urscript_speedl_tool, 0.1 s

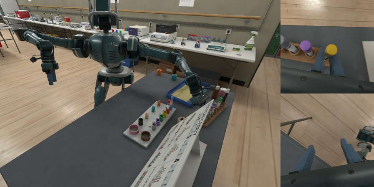R -538 420 772, -1 98 -18, -25 17 95, 60. L 382 521 599, 43 77 -48, -75 1 -66, 12. Base. Camera 1333, 1 55 84, 100 -1 0

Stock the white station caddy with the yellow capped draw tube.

speedl(in_tool([0.000, 0.000, 0.000, 0.00, 0.00, 0.00]), a=5) # right
rq_move(116) # right
speedl(in_tool([0.035, 0.000, -0.042, 0.00, 0.00, 0.00]), a=5) # left
rq_move(232) # left
set_base([0.000, 0.000, 0.00])
